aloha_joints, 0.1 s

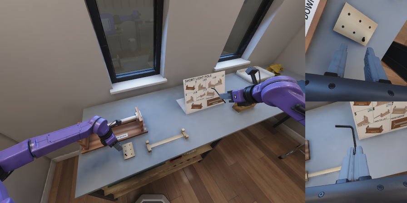R joints 125 89 71 121 -77 -71 -140, 532 -347 396, 68 18 -71, 25 -97 0, 3. L joints 64 65 92 112 67 78 -28, 412 208 96, -11 -30 -95, -75 -61 28, 34. Torso joints 840. Base. Head 0 45. Camera 132 0 759, 71 0 -71, 0 -100 0
[1.123, 1.133, 1.604, 1.958, 1.172, 1.359, -0.488, 0.36, 2.173, 1.561, 1.236, 2.121, -1.342, -1.236, -2.441, 0.03, 0.840, 0.000, 0.000, 0.000, 0.001, 0.785]

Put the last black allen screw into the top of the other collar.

[1.060, 1.106, 1.605, 1.960, 1.181, 1.279, -0.282, 0.36, 2.173, 1.562, 1.236, 2.121, -1.342, -1.237, -2.441, 0.00, 0.840, 0.000, 0.000, 0.000, 0.000, 0.785]
